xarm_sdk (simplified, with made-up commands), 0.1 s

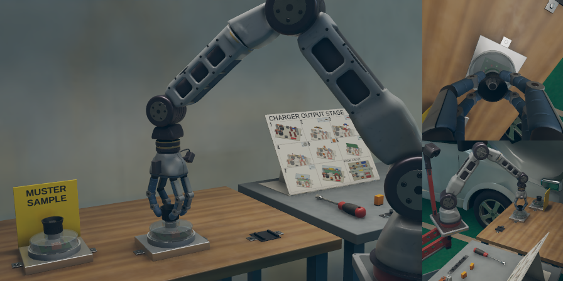R 822 -183 94, 0 0 -100, -84 54 0, 23, tips 18 -20 146, 18 20 146, -18 21 146, -18 -21 147. Base. Camera 619 946 455, 9 -98 -16, -100 -8 -2
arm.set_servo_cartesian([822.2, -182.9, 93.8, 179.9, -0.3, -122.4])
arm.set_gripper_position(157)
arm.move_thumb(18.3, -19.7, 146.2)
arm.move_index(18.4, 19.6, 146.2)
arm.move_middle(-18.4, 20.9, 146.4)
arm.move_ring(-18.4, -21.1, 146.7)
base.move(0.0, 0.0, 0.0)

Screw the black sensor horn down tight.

arm.set_servo_cartesian([822.1, -183.0, 93.8, 179.9, -0.3, -140.1])
arm.set_gripper_position(50)
arm.move_thumb(18.3, -12.2, 143.2)
arm.move_index(18.4, 7.0, 141.2)
arm.move_middle(-18.4, 7.2, 141.4)
arm.move_ring(-18.4, -6.8, 141.6)
base.move(-0.1, -0.1, 0.0)
